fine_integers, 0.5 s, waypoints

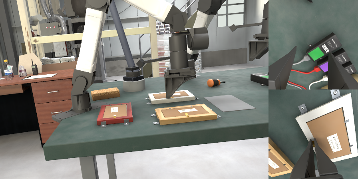R 261 -76 27, 2 -1 -100, -63 78 -2, 6. L 398 294 110, -6 -3 -100, -6 100 -2, 75. Camera 769 -663 232, -74 64 -22, 66 74 -9
26098,-7627,2704,-10462,29419,-282,642,39840,29372,10994,898,-30812,384,7500

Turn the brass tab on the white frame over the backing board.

25852,-7155,2702,-5200,30816,-126,0,39838,29360,10990,893,-30811,384,7500
